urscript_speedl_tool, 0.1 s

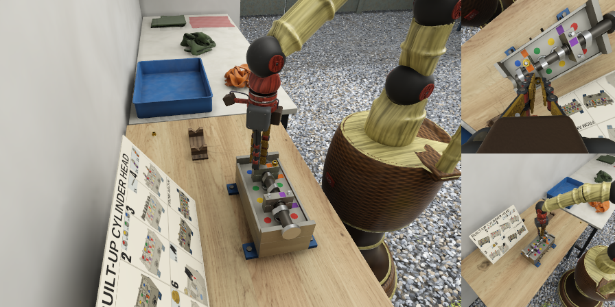R 76 498 591, 0 100 -1, -30 0 -95, 12. Base. Camera 659, 1 63 78, 100 -1 0

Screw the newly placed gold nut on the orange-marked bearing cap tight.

speedl(in_tool([0.000, 0.000, 0.000, 0.00, 0.00, 0.78]), a=5)
rq_move(254)
set_base([0.000, 0.000, 0.00])
